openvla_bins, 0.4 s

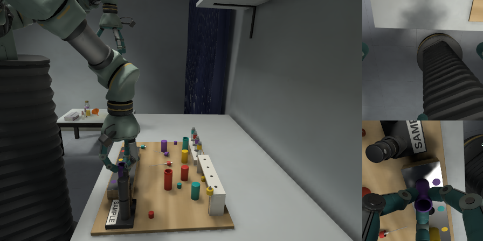R -156 121 579, -6 94 33, -80 -24 54, 16, tips 0 -15 146, 14 8 146, -15 9 146. L -303 -308 964, -4 94 33, 61 29 -74, 142, tips 0 82 147, 71 -41 147, -71 -41 147. Base. Camera 400, 4 -94 -33

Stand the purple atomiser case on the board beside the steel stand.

127 135 131 128 128 128 3 128 128 128 128 128 128 128 128 128 128 128 128 128 128 128 255 128 128 128 128 128 128 128 128 128 128 128 128
